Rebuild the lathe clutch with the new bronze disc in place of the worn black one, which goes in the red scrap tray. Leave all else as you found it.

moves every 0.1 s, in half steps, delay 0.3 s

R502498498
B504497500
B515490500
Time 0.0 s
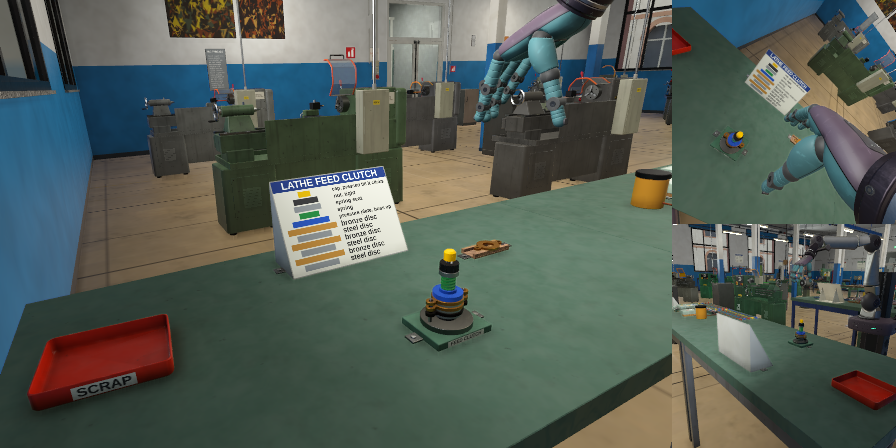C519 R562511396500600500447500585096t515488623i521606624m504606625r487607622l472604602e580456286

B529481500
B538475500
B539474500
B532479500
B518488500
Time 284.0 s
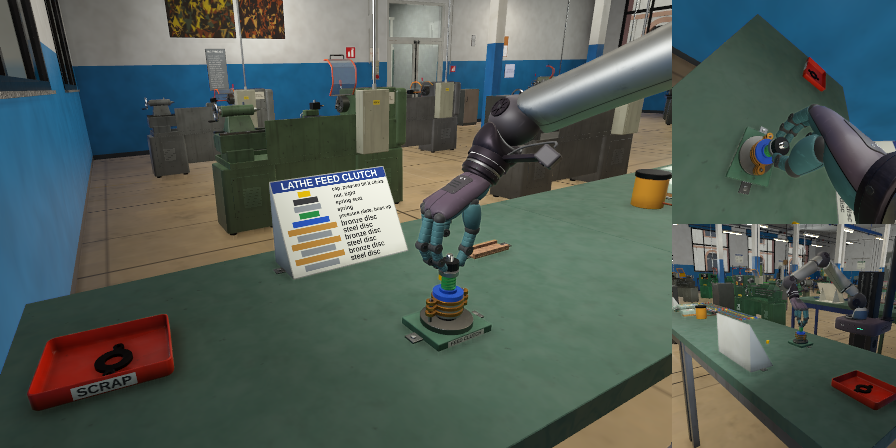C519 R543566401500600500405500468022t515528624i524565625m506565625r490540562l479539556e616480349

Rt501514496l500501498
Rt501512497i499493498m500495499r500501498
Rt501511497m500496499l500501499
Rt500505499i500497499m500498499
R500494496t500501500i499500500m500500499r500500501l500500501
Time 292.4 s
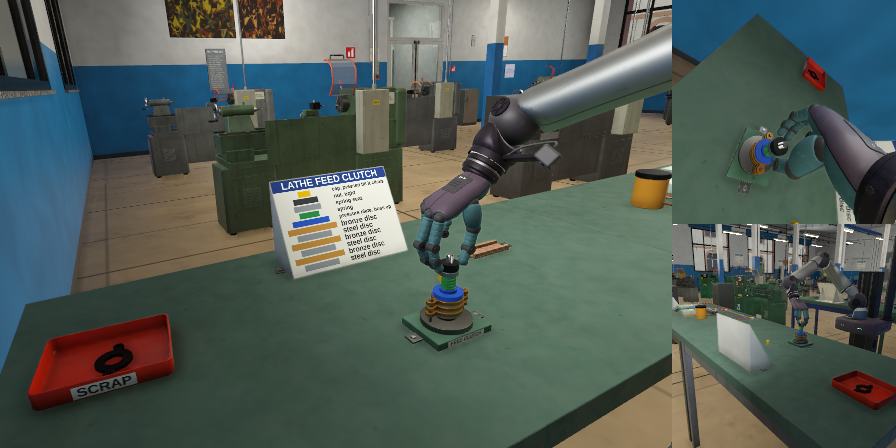C519 R543566401500600500405500468034t515522624i524571625m506571625r490540566l479539559e616480349

Rt501506499m500497499
Rt502521494i499491498m500490496r500501498l500500498
Rt504532487i498485495m499485493r500500497
Rt503530488l501500497
Rt503528489m499485494r500500497
Rt503526491i498487496m500486495r500500497l501501498
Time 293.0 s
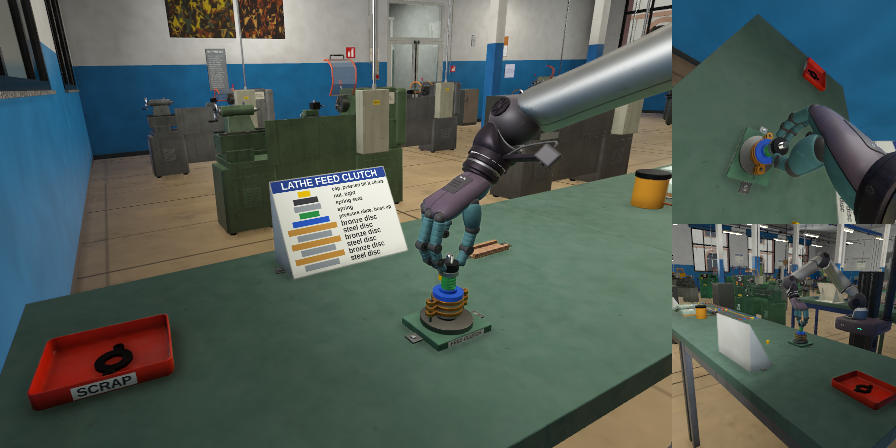C519 R543566401500600500405500468023t515528624i524566625m506566625r490540565l479539559e616480349

Rt503524492i498488497m500487496r500500497l500500498
Rt503521493i499490497m500489496r500501497l500500498
Rt503518495i499492498m500491497r500501497l500501498
Rt502515496i499493498m500492497l500501498
Rt502512497i499495499m500494498r500501498l500501498
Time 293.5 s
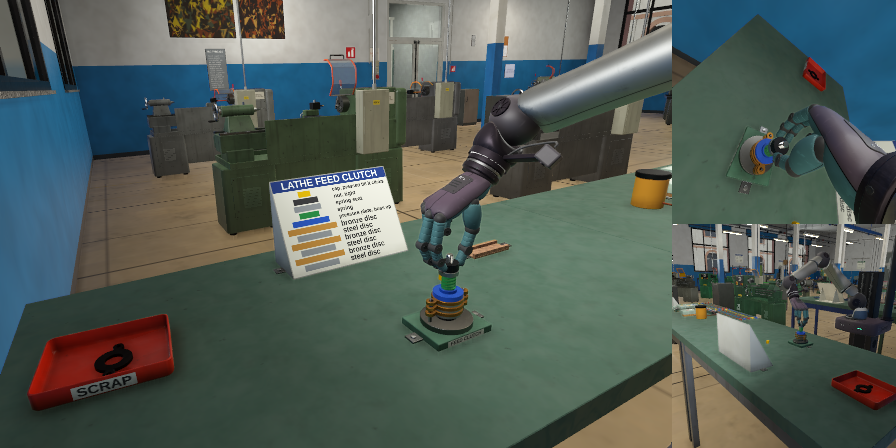C519 R543566401500600500405500468022t514529624i523566625m506566625r490540560l479540555e616480349

Rt502511497
R500498496500512500500t501510497i499496499m500495498r500501499l500501499
R500498496500534500500r500501499
R500498496500566500500t501513497i499495499m499494498r500502499
R500498498502598500500t503518495i499493498m499492497
R500498498502622500500t503521493i499492497m499490496
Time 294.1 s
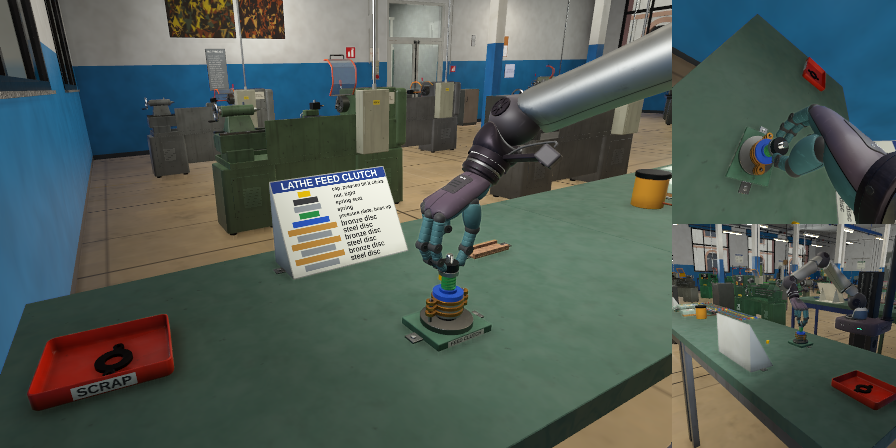C519 R543566401500600500405500469023t515527624i524566625m507566625r490541557l478541552e616480348

R500498498502634500500t503520494i499492498
R500498498502626500500
R502498498502606500500t504521493i499492498m500490496
R502498498502586500500t504521494
R502498498502574500500t505519495i499493498
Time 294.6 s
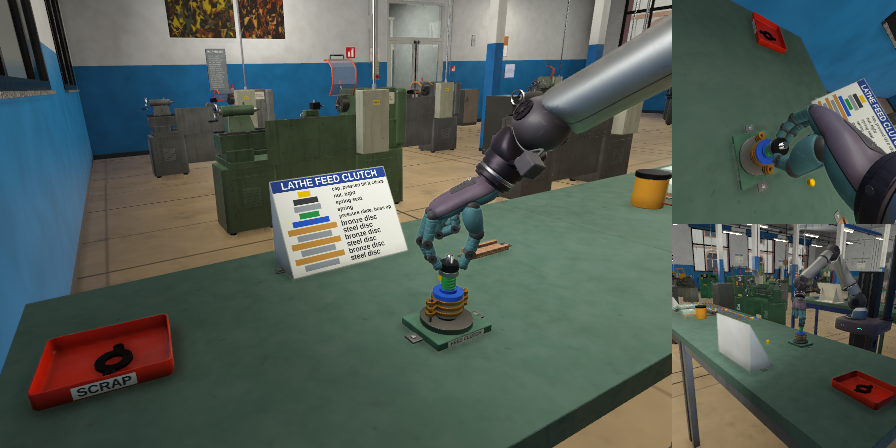C519 R543567401501600499406501534022t514528624i523565625m506565625r490543556l478542551e609467332

R502498498502568500500t505517495i499494498m500491497e417482454
R502498498502562500500t506516496
R502498498500556502500t506514496i498495498m500492497
R502498498500554502500t506513497i498495499e445496473
R502498498500554502500
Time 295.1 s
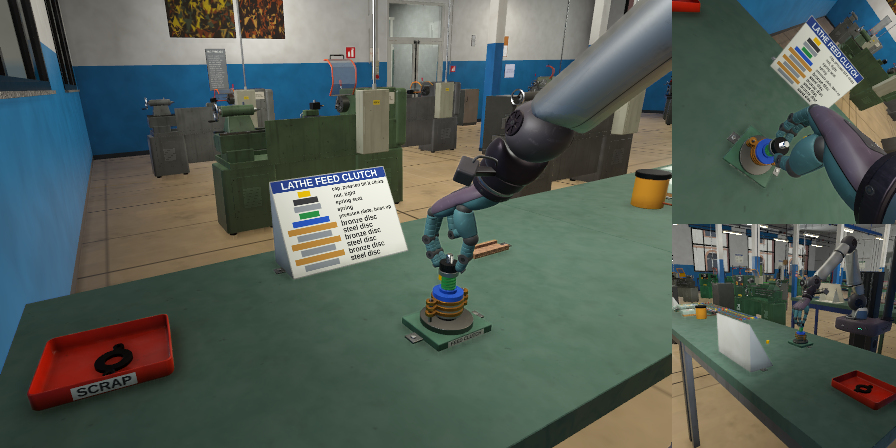C519 R543567401501600500446501584022t512529624i524565625m506566625r490543556l478542551e589458318

R502498498500556500500t507515496i499493499m500490497
R502498498500564500500i499493498
R502498500502574498500t507513496
R502498500502582498500t506510497i498495498m499492497
R504498500502598498500t506510498
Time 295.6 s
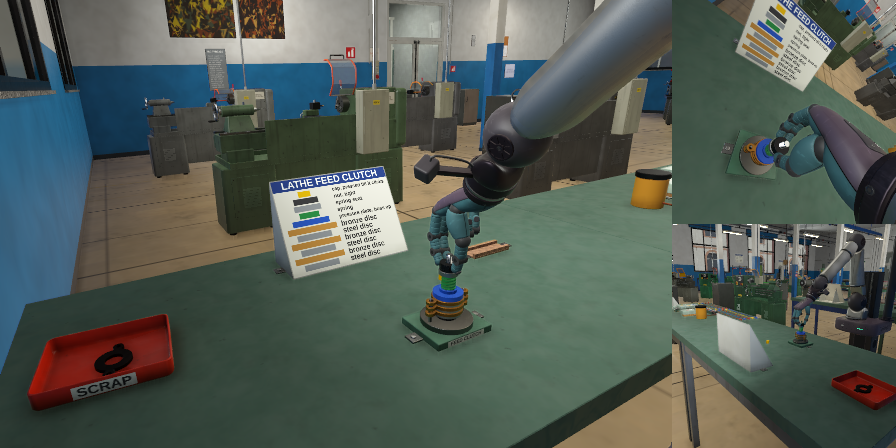C519 R543567401500600499481501598022t513529624i524565625m507567625r490543556l478542551e577457313

R504498500502616500500t507511498m499491497
R504496500502632500500t507516496i498492498m499489496
R498498500502638500500t508519495e421534562
R496498500500620500500t509517495m500496498
R494500502500592500500i499493498m500498499
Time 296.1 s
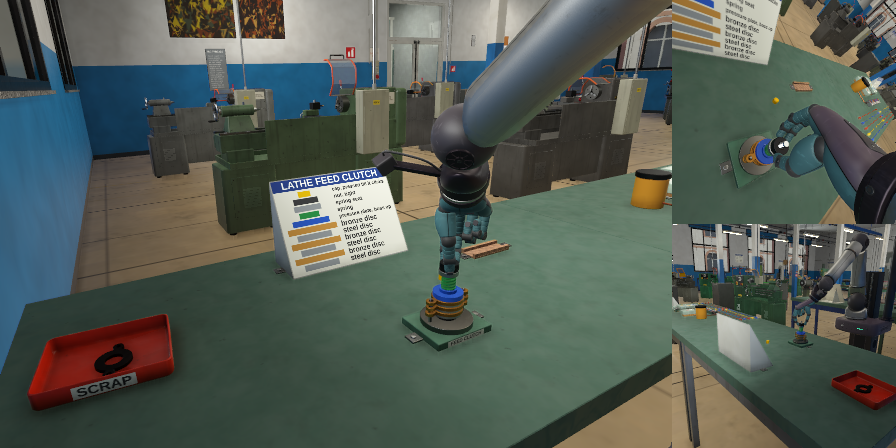C519 R543567401500600500541500591022t513528624i524566625m506565625r490543556l478542551e567459314

R498500500498566500500t510524491i499489497m500493497
R500500500498550500500t512528490i498487496m500489496
R500500502498534502500t512527489i498486495
R500498502500520502500t513526490
Rt513525491i497486496
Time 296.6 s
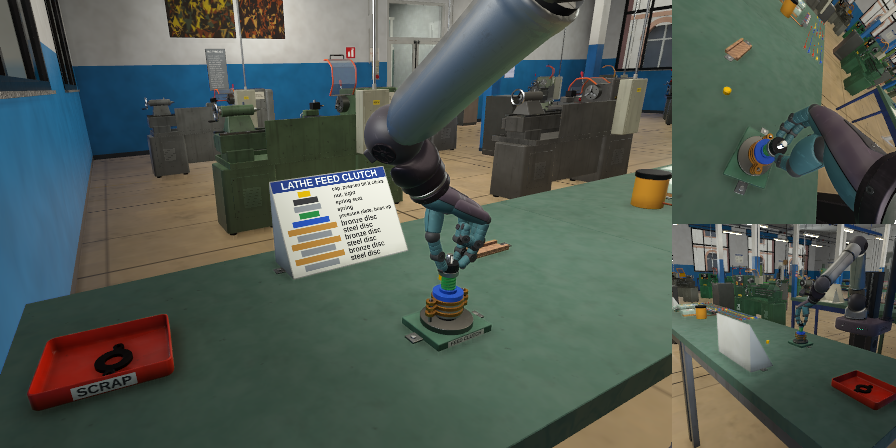C519 R543566401501600501593499537020t511530624i524566625m506563624r490543556l478542551e554465324

Rt513524491i497487496m499490496
Rt514522492i497488496m499491496
R502500502t514520493i497489497m500492497
R502500502500500502500t510513496i498492498m500495498
R502500502500496502500t502503500i500498500m500499500
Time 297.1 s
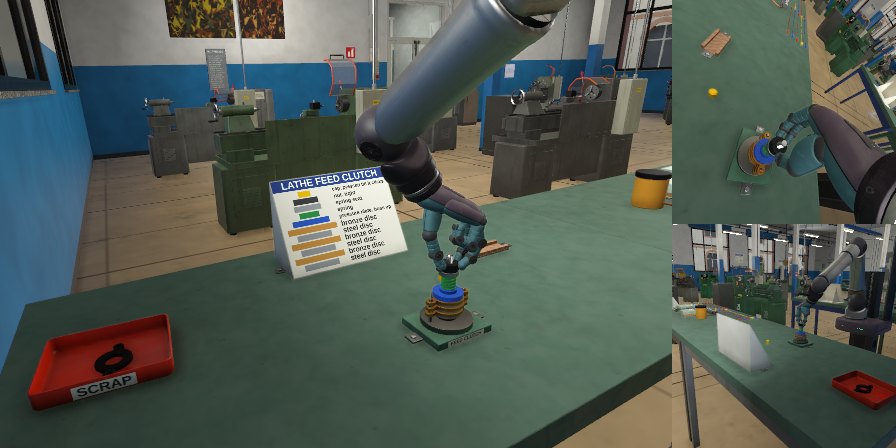C519 R543566401501600500597499523019t511530624i525566625m506563625r490543556l478542551e552466327

R502500502500486502500t499499500i500501500m500502500
R502500502498464502500t500497500i500504500m500504500
R500500502498444502500t501493500i500507500m500507500r500499501l500500501
R502500500498432502500t504493500m500507500r500498504l501498503
R502498498500434502500t504496500i499501500m501504500r500499503l501498503
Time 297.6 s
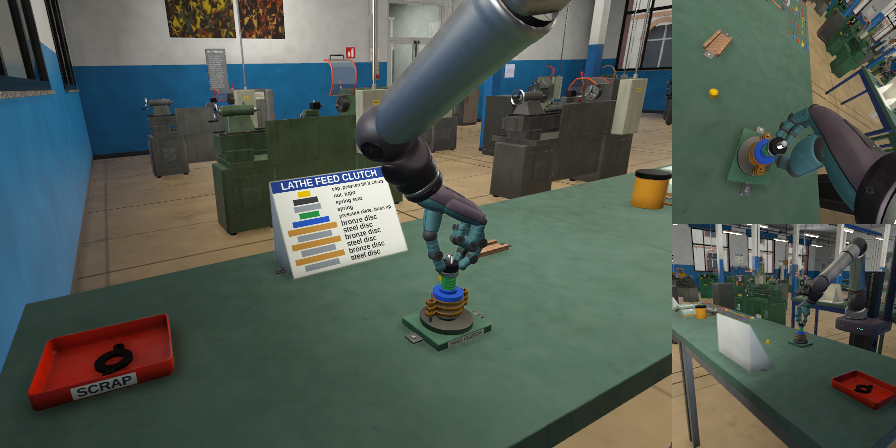C519 R543566401501600501597499525022t510528624i525566625m505564625r490543556l478542551e552466326

R502498496500454500500r500499506l501497504
Rt501501500l500499505
Rt501501500
Rt501504500i500495500m500496500r500499504l500501503
hold
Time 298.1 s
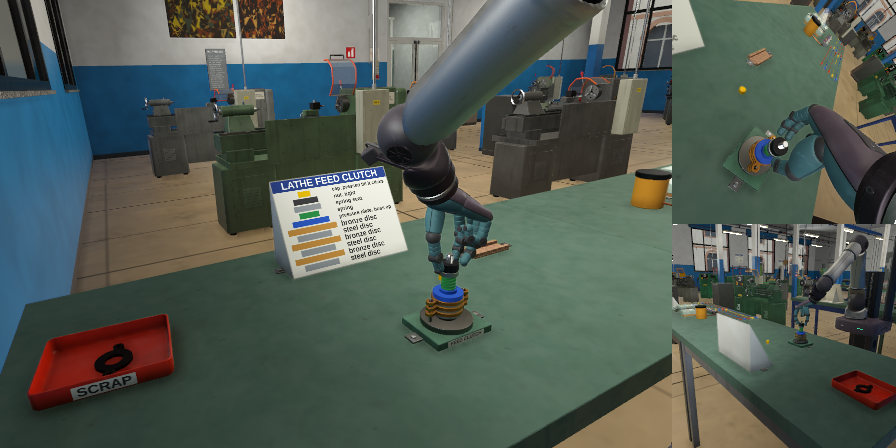C519 R543566401500600500579500561035t514521624i524572625m506572625r490541560l479539555e559462320

Rt500504501i500495500m500496501
Rt500503501i500499500m500496501
Rt500504500i500500499m500495500
Rt500506500m500497500
Rt500505499i500497500m500497499
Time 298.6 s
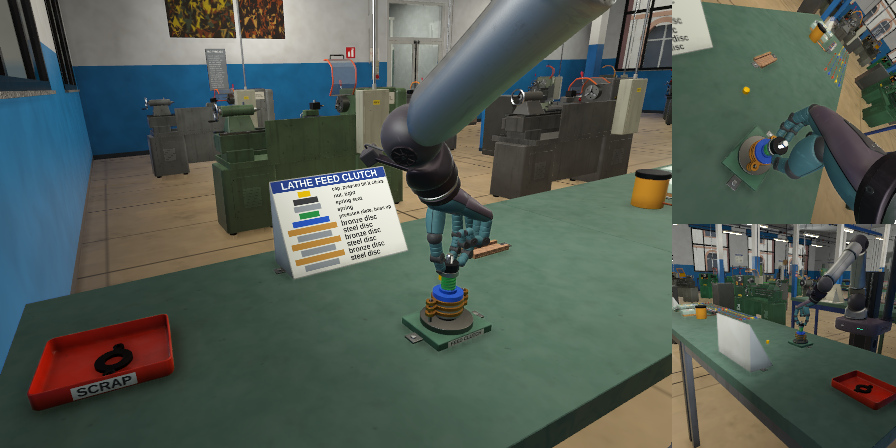C519 R543566401501600500577500564027t515525624i524568626m506568625r490540566l478539560e559462320

Rt502523492i498487497m499488495r500501498l500500498
Rt505539481i497479493m499480490r500500497
Rt506545475i496475490m499476487l501500497
Rt505537482i497480493m499480491r500500497
Rt505535484m501482492r500500497l501501498
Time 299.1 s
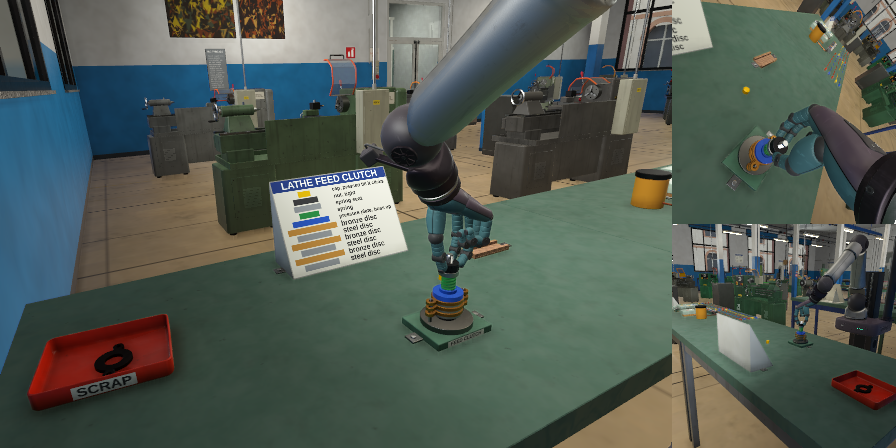C519 R543566401500600500577500564021t515530624i524566625m506565625r490540565l478539559e559462320

R504498498500506500500t506539480i498477492m504481491r500500497l501501498
R504498500500520502500t506543476i497475490m501478489r500500497l500500498
R502500500500536502500t505540479i497477491m500480490l500500498
R504500500500548500500t504534484i496481493m503484492r499500497l500500498
R504498502500552500500t505537482i495478492m505487494l500501498
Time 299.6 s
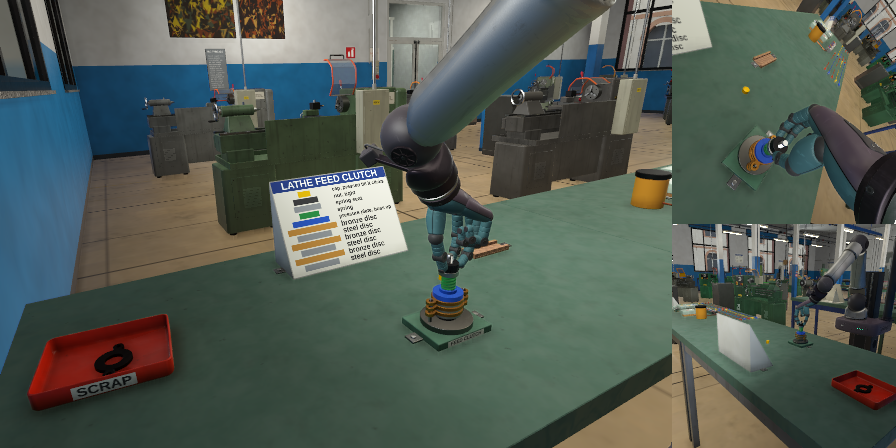C519 R543566401501600500578500563020t515530624i524566625m505564625r491540561l479540555e559462320

R502498504500548500500t506541478i494475490m503483491r500501498l500501498
R500498504500540500500t507544475i495474489m501482490
R500498504502526500500t509544475m500481490r500502499l500501499
R500498506502512502500
Rt511543475
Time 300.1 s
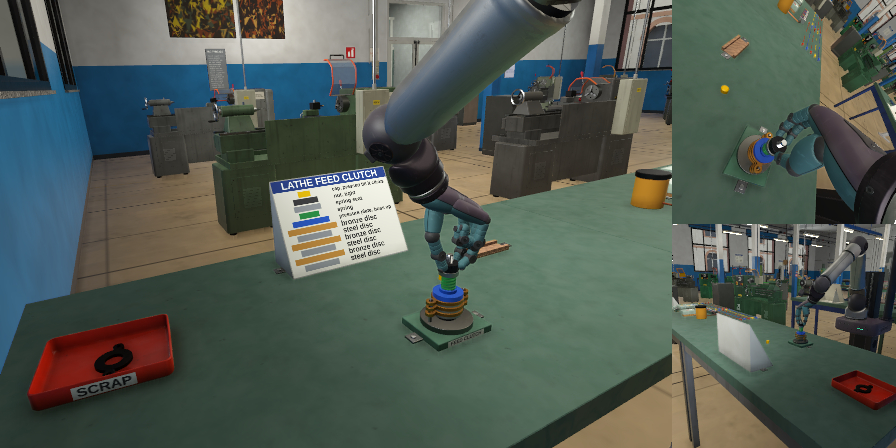C519 R543566400501600499594500535018t512531624i524566625m506562624r490540557l479541552e554465324

Rr499502499
hold
Rt511540480i500476490m498483491r500501500
Rt505520494i501489497m499492497
R500498504500496502500t500499500i500501500m501501500r500499500
R500498504500490502500t500497500i499502500m501503501r500499500
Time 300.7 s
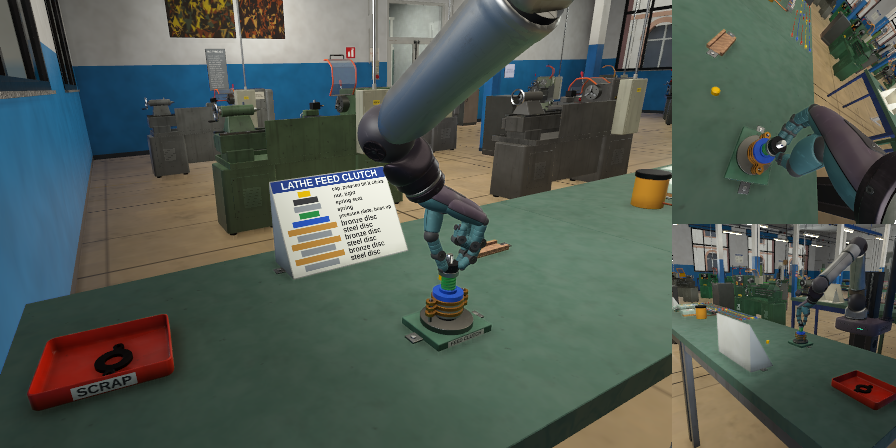C519 R543566400501600500596499527018t510531623i520566625m507562624r490543556l478542551e552466326

R500498504500484500500t500496499i499504500m501505500
R500500502502484500500t503490500i500509500m501510500r500499502l500499501
Rt505490500i502509500m501510500r500498506l501498505
Rt504494501i501502500l500499503
R502498498500498500500t502499501i501497500m500501501l501498503
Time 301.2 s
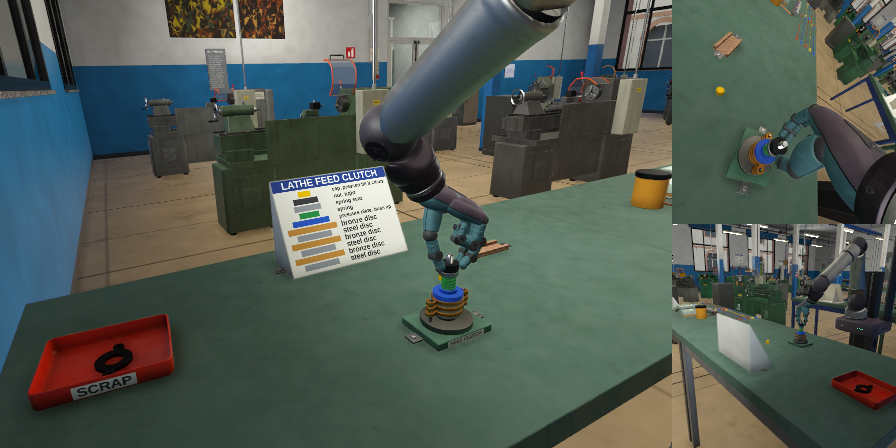C519 R543566401500600500595500532027t510526623i520571625m506567625r490542556l478542551e553465325

Ri502496500r500500502l501498503
Rt501502500m499498500r500500502
R502492498r500500502
R504476498r500500502l500500501
R504458500r500500502l500500501
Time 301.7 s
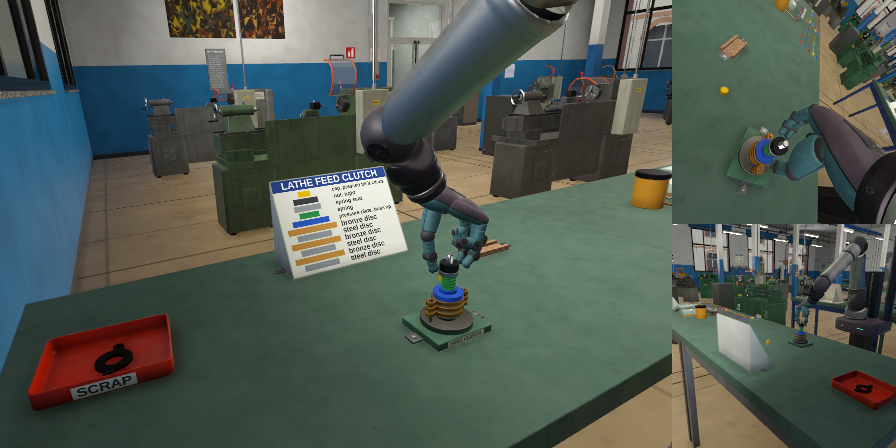C519 R543566401500600500593500536040t514519625i523573625m507574626r490540563l479538557e553465325

R506440508500498500500
R508434522500496500500l500501501
R513446548500490500500t501505499i500497499m500497499
R520466576500482500500t500501500i500499500m500499500
R528484605500476500500t500506500i500498500m500497500r500500499
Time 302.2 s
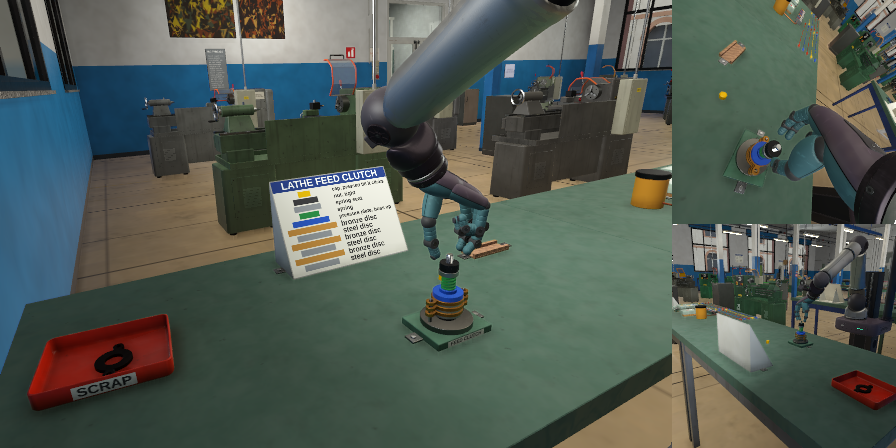C519 R543560402500600500593500536038t515521624i523573625m506573625r490540566l479538558e555464323

R533496623500472502500t500499501i500500501m500500501r500500501
R535502633500468502500t500506499i500497500m500497499r500500499
R535514633500466502500t500501500i501500500m500499500r500500501
R531534623502466500500t500507498i500497499m500496499r500500499e506538580
R528558607502466500500t500498500i500499500m500500501r500500501e506540576
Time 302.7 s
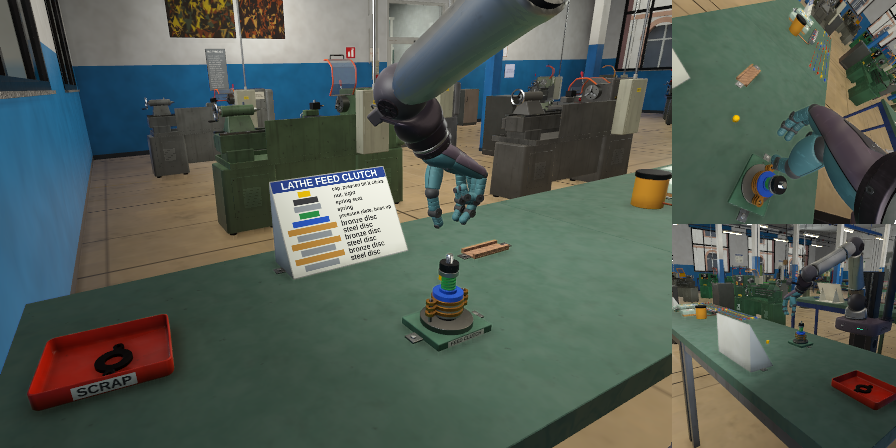C519 R547554420500600499587500549032t515524624i523571625m506571625r490540566l479539559e556465328

R522584579502468500500t500497501
R515602552502472500500
R507612526502476502500
R504612510502478502500
R502602502502482502500
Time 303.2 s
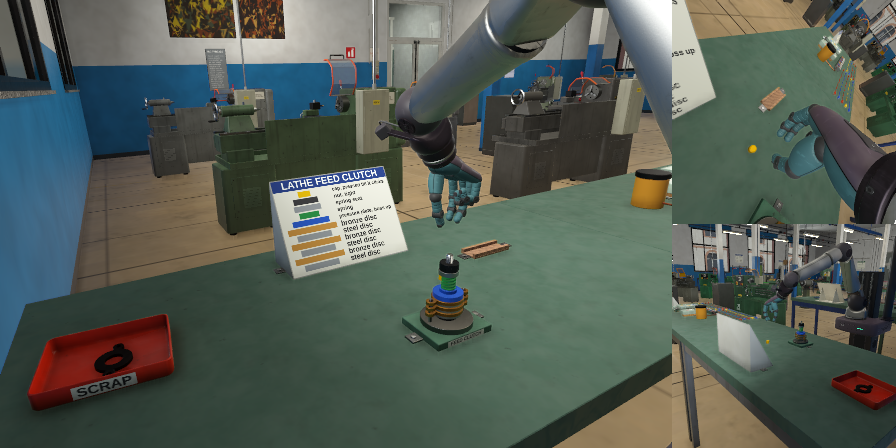C519 R552564443500600499573500568028t515525624i524569625m506569626r490540566l479539559e556473344

R502584498502486500500
R500554498
R500528498500496500500
R500510498
hold
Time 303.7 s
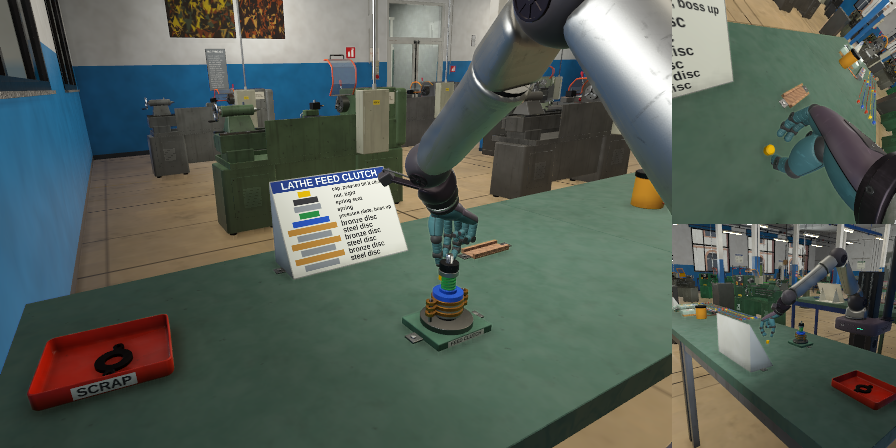C519 R553585445500600500563500577029t515525625i524569625m506569626r490540566l479539559e553480352

hold
hold
hold
R502510498
R502522498
R500528498
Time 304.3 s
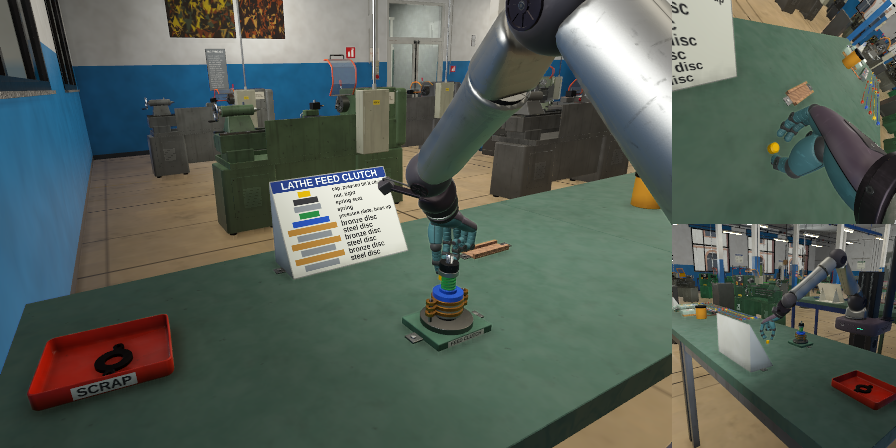C519 R553588445500600500563500578029t515525625i524569625m506569626r490540566l479539559e552482353

R500524498
R500516500
hold
hold
hold
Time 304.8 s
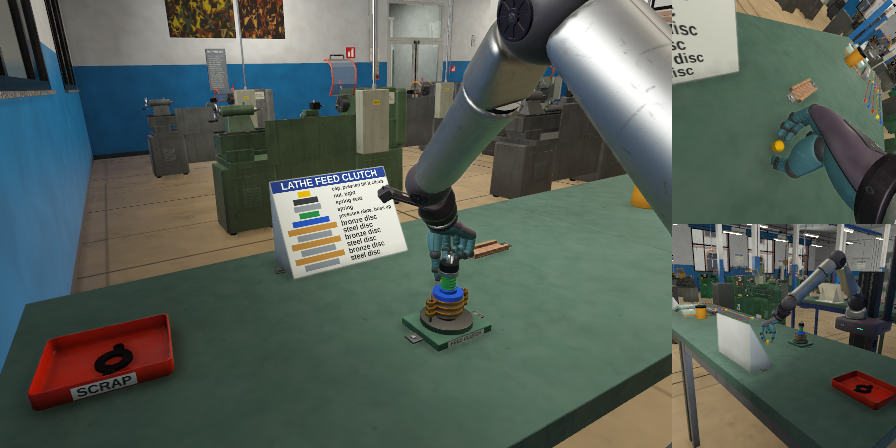C519 R553592445500600500563500578029t515525625i524569625m506569626r490540566l479539559e551484354

Rt500506500i500495500m500494500
hold
R502500498t500506500i500495500m500494500
Rt500505500i500495500m500494500
Rt500505500i500495500m500494500
Rt500505500i500495500m500494500
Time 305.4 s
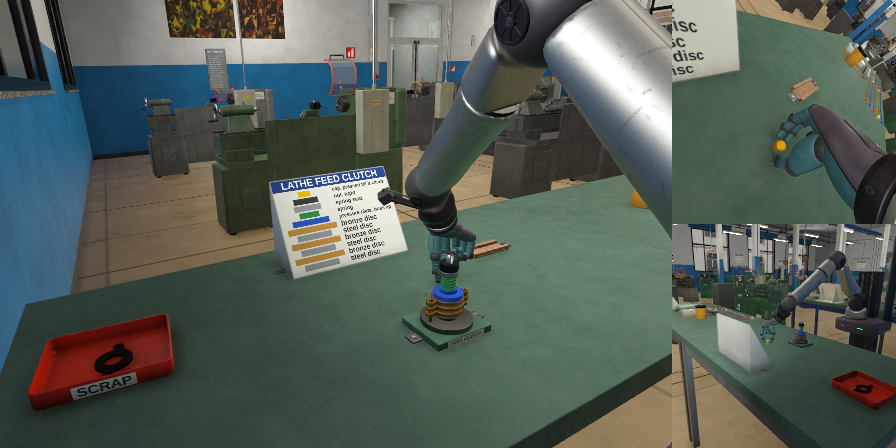C519 R553593445500600500563500578021t515529625i524565625m506565626r490540566l479539559e550484355

Rt500504499i500499500m500498499
Rt501510496i499496498m500496497r500500498l500500499
Rt501517494i499493497m500493496r500500497l501500497
Rt501518494i498492497m500492496r500500497
Rm500492496r500500497l501501497
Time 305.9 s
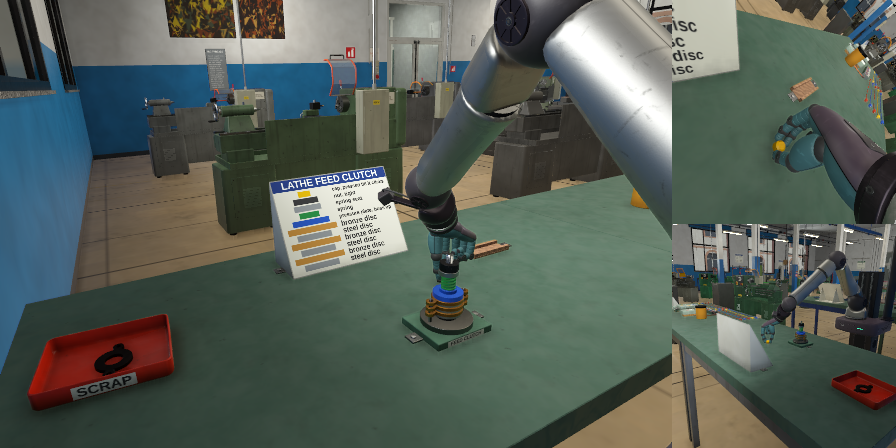C519 R553593445500600500563500578012t515532625i524560626m506559626r490540566l479539559e550484355

Ri498492497r500500497
Rr500500497l500500498
Rr500500497l500500498
hold
Rr500501497l500501498
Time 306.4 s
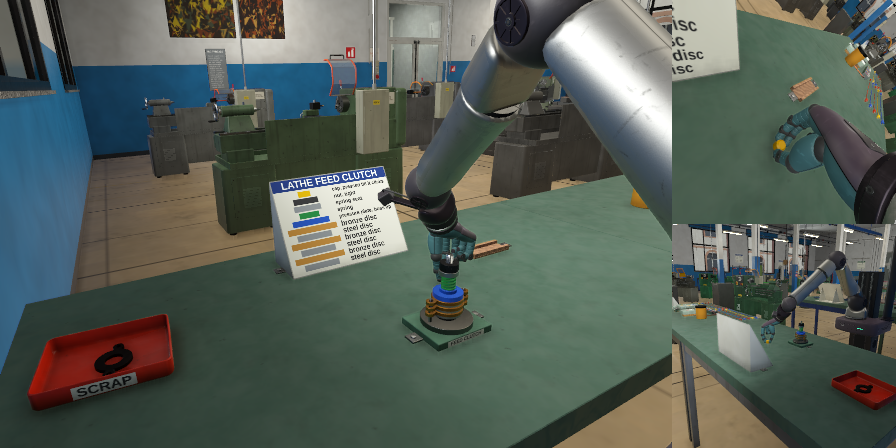C519 R553593445500600500563500578010t515534624i523560625m507559625r490540562l479540555e550485355

hold
hold
R502482498r499501499l500501499
R502464498500498500500
R502434498500496500500e528468479
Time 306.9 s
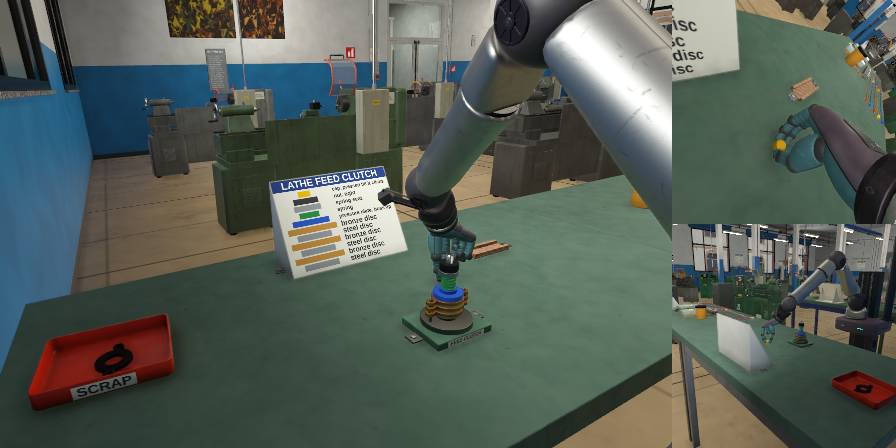C519 R553593445500600500563500578010t515534624i523560625m507559625r491541557l479541552e550485355

R502408498500496500500r500501499e537458469
R502386498500494500500e541450461
R500376494500494500500e539448455
R496376480500492500500e537446445
R493384460500492500500
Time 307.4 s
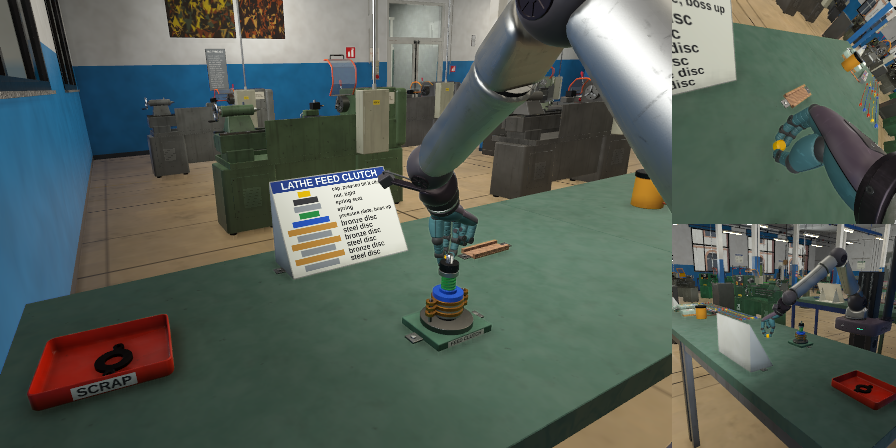C519 R553582445500600500561500579010t515534624i523560625m507559625r490542556l478542551e554480351

R487402434500492500500
R480424412500490500500
R476452391500490500500
R475474379500490500500
R475488373500492500500
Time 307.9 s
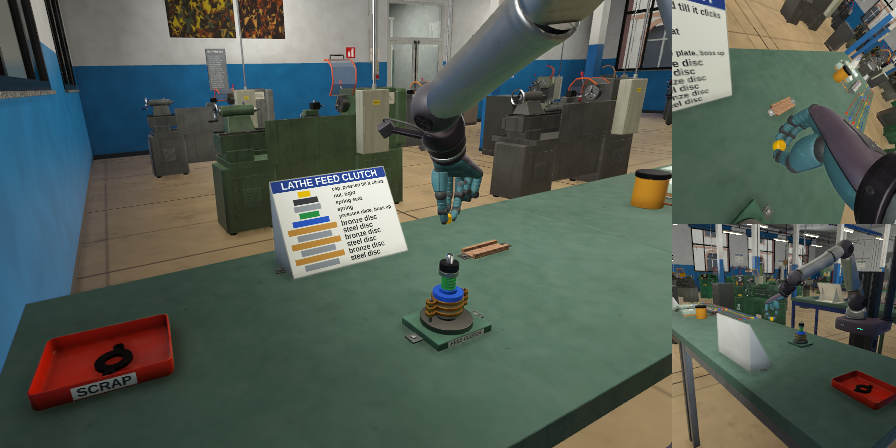C519 R551559438500600500557500582010t515534624i523560625m507559625r490542556l478542551e561469339

R475496375498492500500
R477500383498492500500
R480506398
R486518424500494500500
R491528450
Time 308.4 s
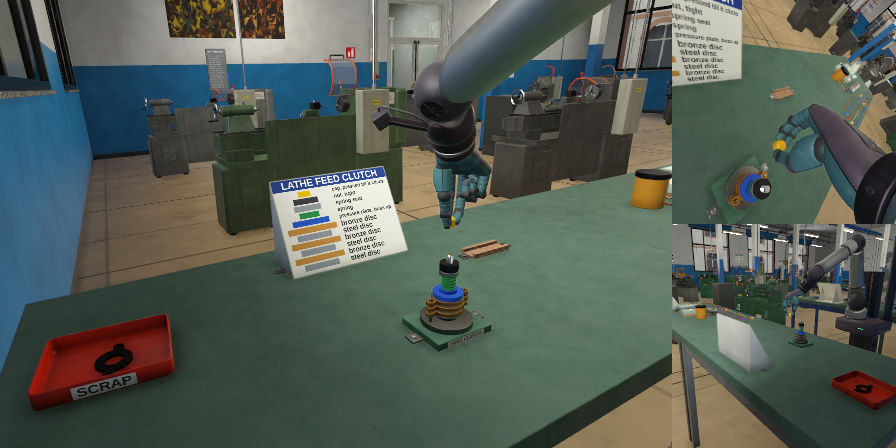C519 R546554414500600501551499586010t515534624i523560625m507559625r490542556l478542551e567460320

R497526474
R500518488
hold
hold
hold
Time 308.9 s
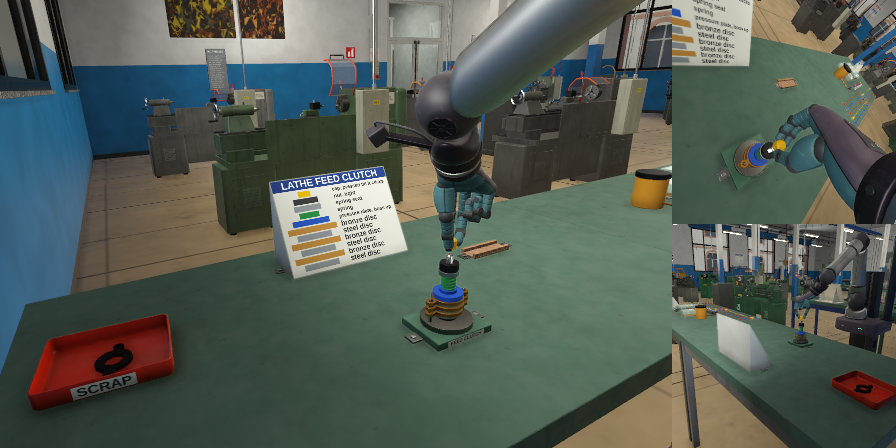C519 R543558401500600501548499588010t515534624i523560625m507559625r490542556l478542551e571457312

hold
hold
R500504500
R500510500
R500514500
R502514500
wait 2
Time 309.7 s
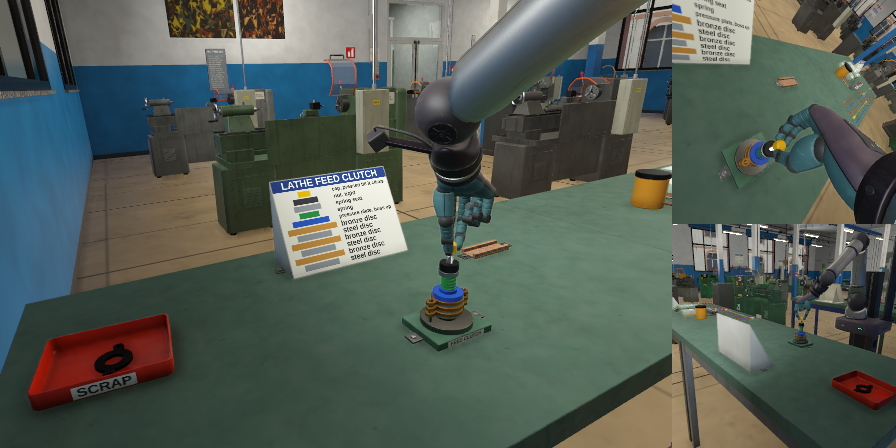C519 R543559401500600500548500588010t515534624i523560625m507559625r490542556l478542551e570458313

hold
R502500498
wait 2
R502502498t503527489i498487496m499487494r500501500
R502504498t503525490i498488496
Rt501509497i499496498m500496498r499500500
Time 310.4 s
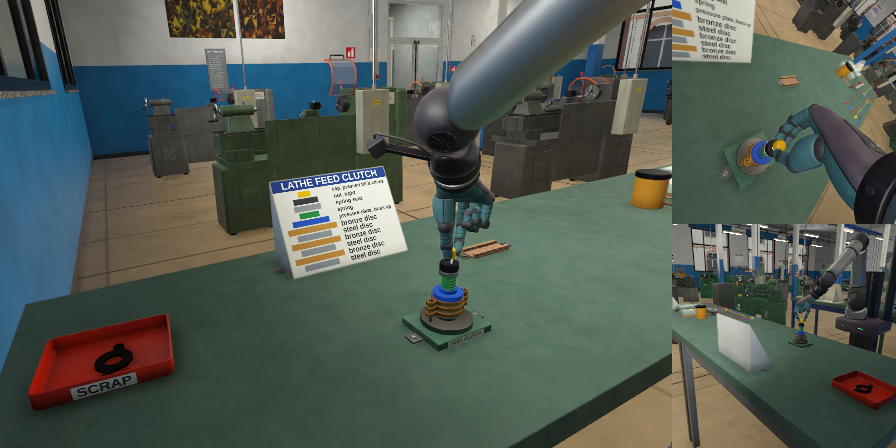C519 R543561401500600500548500588010t515534624i523560625m507559625r490542556l478542551e569458313

Rt500498500i500501500m500501500r500499500
R502500500t500496500i500503500m500503500
Rt500496500i500503500m500503500
hold
R502496498t500499500i500499500
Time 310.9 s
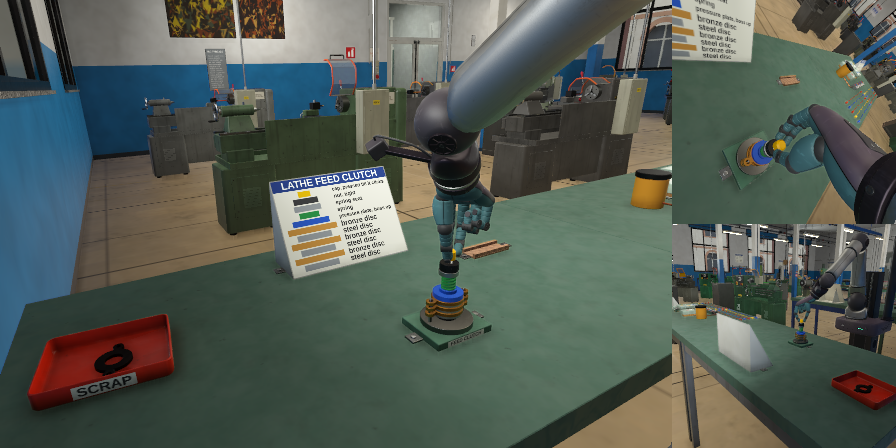C519 R543562401500600500548500588013t515533624i524562625m507560625r490542556l478542551e569458314

R502486500t500499500i500499500m500501500r500500503l500499501
R502474500m500501500r500499504l501498505
R504474500i500501500r500497504l500499504
R504482498r500499505l500499502
Rr500500504l500500502
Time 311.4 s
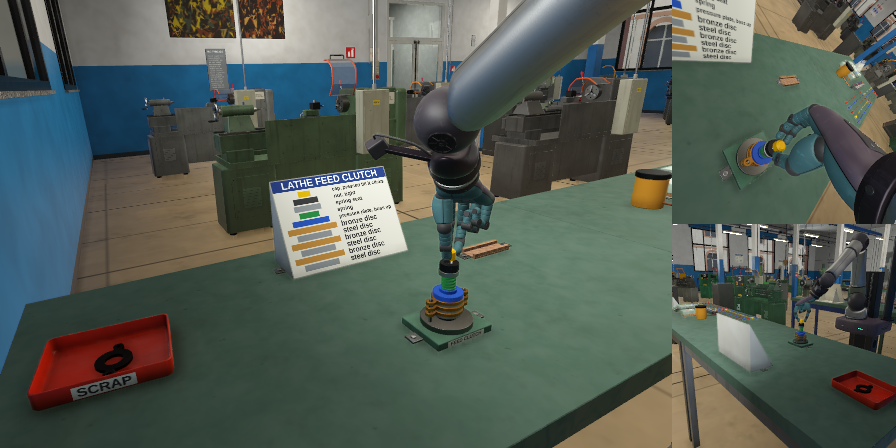C519 R543561401500600500548500588018t515530624i524563625m507563625r490542558l478541552e569458314

Rr500501503
Rr500500502
R502498500t500505500i500496500m499495500r500500502l501499503
hold
Ri500495500m500494500
Rt500504500i500495500
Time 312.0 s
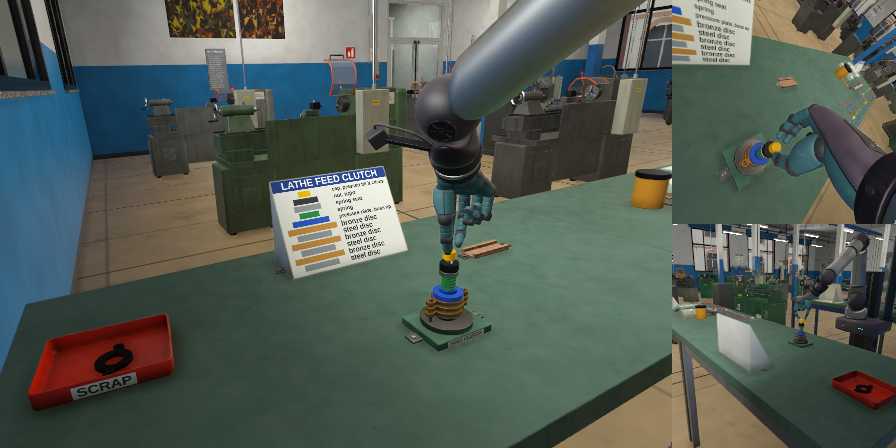C519 R543558401500600500548500588019t515529624i524564625m507564625r490540565l478540557e570457312

Rt500504499i500498500m500498499
Rt501517494i499492497m499492496r500500498l500501498
Rt500505499i500497499m500497499r500500499l500501500
Rt501511496i499493498m500494498r500500498l500500498
Rt501511495i498493497m500494497r500500497l500500497
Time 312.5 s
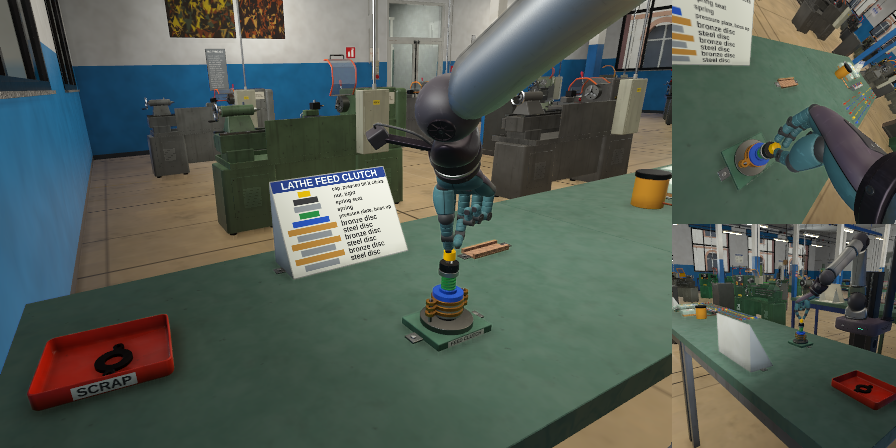C519 R543558401500600500548500588006t515536624i524557625m506557625r490540566l479539559e570457312

Rt499494502i500503501m500504501r500500501l500500501
R502500498m500505502l500500502
R502504498
R502508498l500500501
R502514498
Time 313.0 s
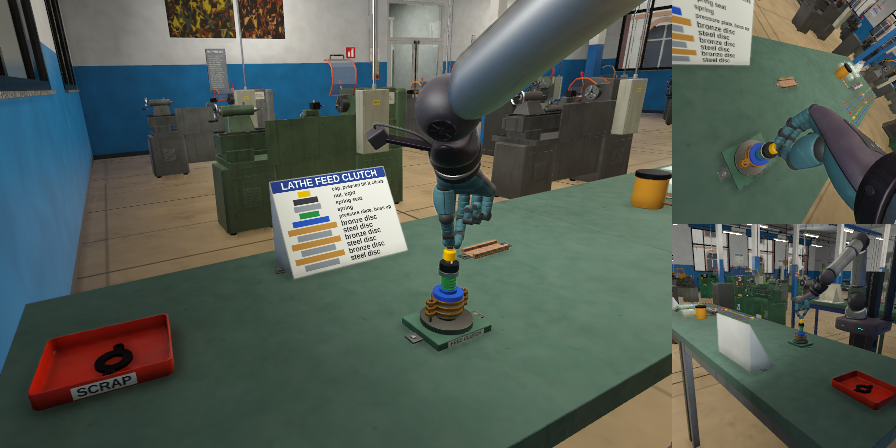C519 R543558401500600500548500588000t515544622i523554624m506552623r490540563l479539557e570457312

R502520498
R500526498
R502530498t501499501
R502536500498500500500t502503500i500498500m500497499
R502538500t502506499i499496499m500496498r500500498l501500498
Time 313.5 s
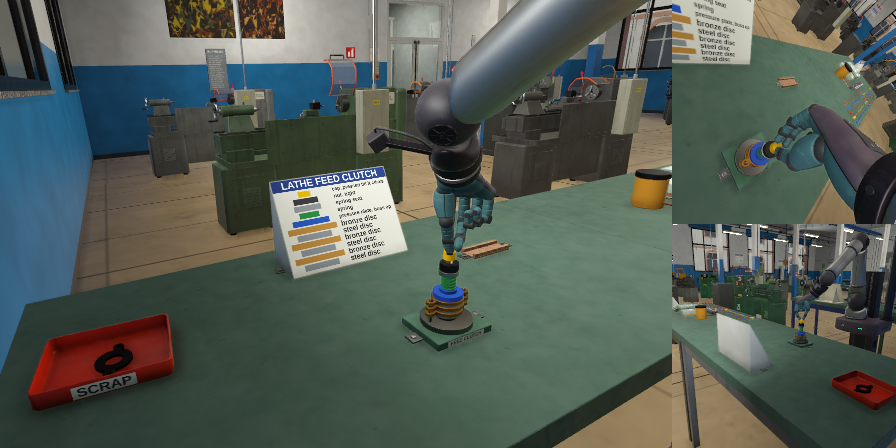C519 R543560401500600501548499588004t514538624i523556625m506557625r490540566l478539559e570458313

R502536500r500500497
Rl500500497
Rr500501498
hold
hold
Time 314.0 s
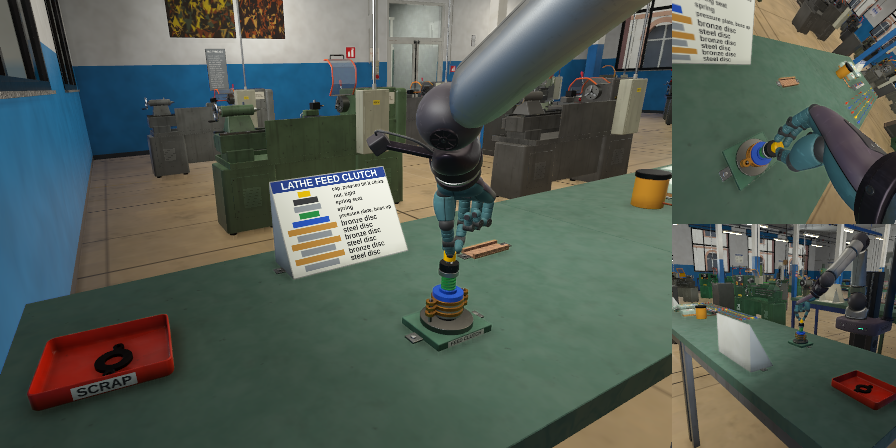C519 R543560401499600501548499588005t513538623i524558626m506559625r490540564l479539558e569458314

R502522500
R502508500
R502498500
R502492500t502504499i499497499m500496499
Rt501501500i500499500m500498499
R504498500t500498500i500502500m500501499
R502508500t500496500i500505500m500504499
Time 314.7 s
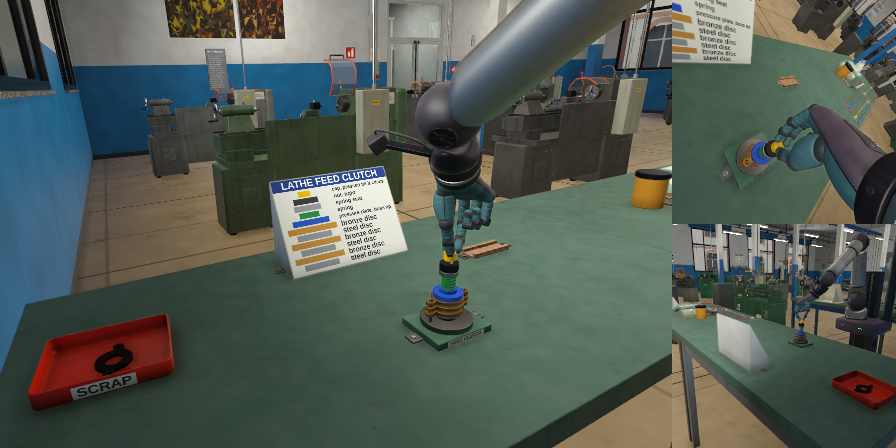C519 R543560401500600500548500588004t513539624i524558626m506559626r490541562l478539556e569458313

R502514500t500495500i500506500m500506500
R502514500t501493500i500505500m500504500r500500502l500500502
R502512498t502493501
Rt502494501
Rt501498500r500500502l500500502
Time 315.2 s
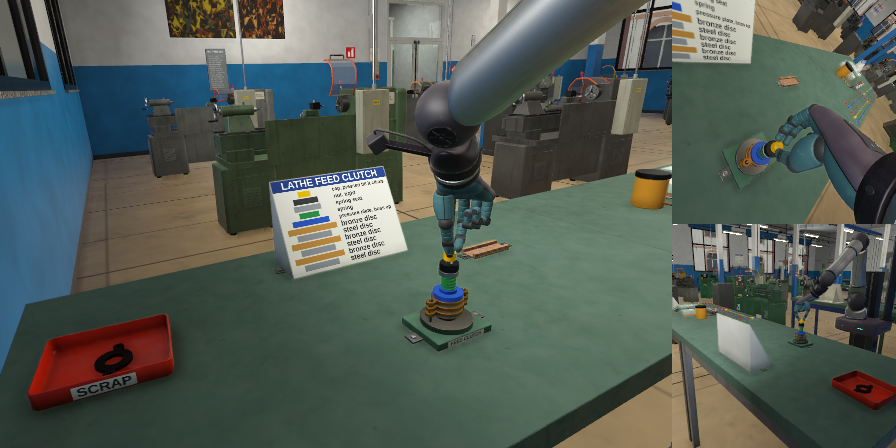C519 R543560401500600500548500588012t513535624i524562625m506563625r490541562l478539556e569458313

hold
Rt500506500i500495500m500495500r500499502l501500501
Rt500505500
Rt500504500i500495500m500495500
Ri500499500m500500499
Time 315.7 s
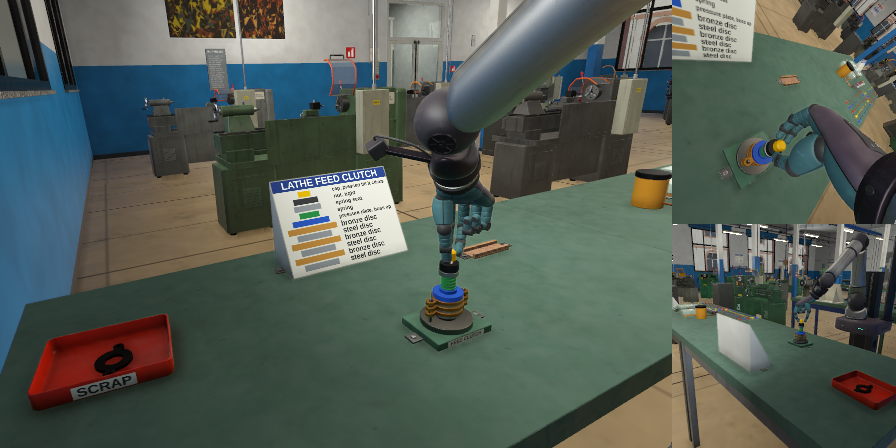C519 R543562401500600500548500588020t515529624i524564625m506564625r490541565l478539559e569458314

Rt501507498i499496498m500496498r500500499
Rt501514495i499492497m500493497r500500497l500500497
Rt502519493i498489496m499490496
Rr500500497
R502498500r500500497l501500498
R502494500l501501498
R504492500r500500497l500501498
